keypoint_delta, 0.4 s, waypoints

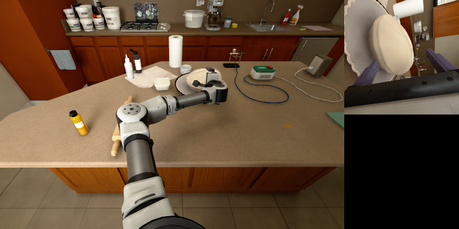R 189 400 728, -1 25 97, -2 -97 25, 110. Base. Head 0 42. Camera 1476, 0 67 74, 100 0 0

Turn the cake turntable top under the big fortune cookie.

R506497500499477498501558492 B500500500
